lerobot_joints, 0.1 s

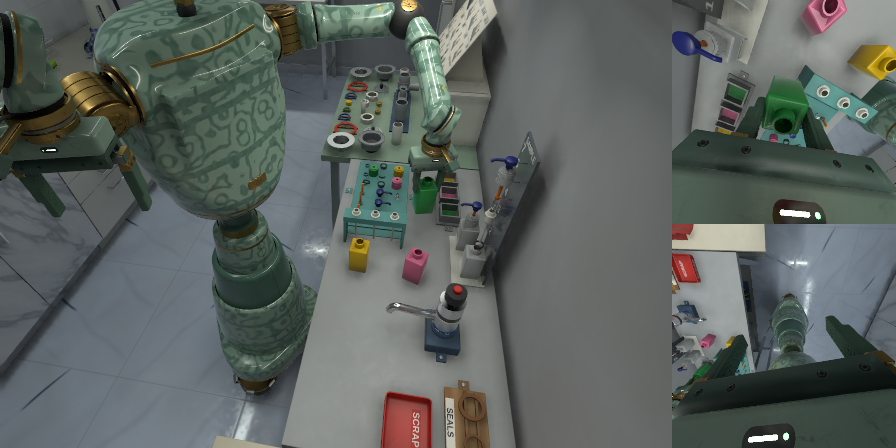R joints 158 78 -119 124 -117 146 -144, 279 -361 522, 0 1 -100, -72 -69 -1, 110. L joints 100 48 -123 93 114 -74 18, 470 304 204, 0 1 -100, -72 -69 0, 50. Torso joints 457. Base. Camera 782 -453 880, -44 53 -72, 78 63 -1
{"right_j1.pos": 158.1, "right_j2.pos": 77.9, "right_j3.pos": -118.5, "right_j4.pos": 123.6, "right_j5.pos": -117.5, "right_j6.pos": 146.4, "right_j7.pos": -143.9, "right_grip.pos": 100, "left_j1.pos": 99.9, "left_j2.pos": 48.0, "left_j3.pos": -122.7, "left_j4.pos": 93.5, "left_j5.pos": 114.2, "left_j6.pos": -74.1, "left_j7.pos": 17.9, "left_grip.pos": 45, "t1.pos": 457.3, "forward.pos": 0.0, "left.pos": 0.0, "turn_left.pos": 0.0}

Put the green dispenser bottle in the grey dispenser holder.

{"right_j1.pos": 158.1, "right_j2.pos": 77.9, "right_j3.pos": -118.6, "right_j4.pos": 123.6, "right_j5.pos": -117.5, "right_j6.pos": 146.4, "right_j7.pos": -143.9, "right_grip.pos": 100, "left_j1.pos": 97.1, "left_j2.pos": 52.2, "left_j3.pos": -120.5, "left_j4.pos": 87.6, "left_j5.pos": 115.0, "left_j6.pos": -74.9, "left_j7.pos": 3.1, "left_grip.pos": 40, "t1.pos": 457.3, "forward.pos": 0.0, "left.pos": 0.0, "turn_left.pos": 0.0}
